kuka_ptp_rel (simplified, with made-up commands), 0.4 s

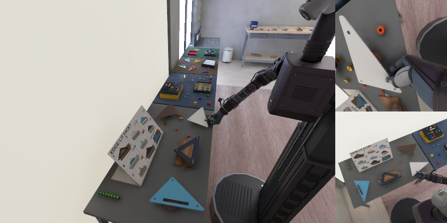R joints 15 56 -65 110 11 -24 -143, 411 -132 787, 76 64 -12, -9 -8 -99, 0, tips 12 36 103, 19 45 105, 5 45 105, -8 33 51, -17 33 46. Torso joints 699. Base. Camera 248 752 1501, 37 -72 -59, -90 -43 -3

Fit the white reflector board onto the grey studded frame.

PTP_REL {A1 -0.84, A2 0.45, A3 0.38, A4 0.44, A5 -0.76, A6 0.20, A7 0.48}
GRIP(0.6)
SET_ring({ring_x 0.0, ring_y -0.1, ring_z -1.1})
SET_little({little_x -0.2, little_y 0.0, little_z -1.2})
